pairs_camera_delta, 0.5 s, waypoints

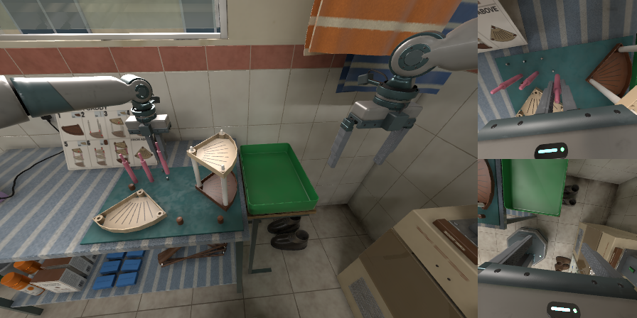R 330 5 484, 0 77 64, 100 -6 7, 128. L -304 -10 674, 0 76 65, 100 -5 6, 17. Base. Camera 582, 0 -76 -64

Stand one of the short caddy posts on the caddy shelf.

R: position x=+0 y=+0 z=+0 | L: position x=+126 y=-34 z=-155 rotation rx=-0.2 ry=+0.0 rz=+0.0 grip=-17 | base forward=+0 left=+0 turn_left=+0.0
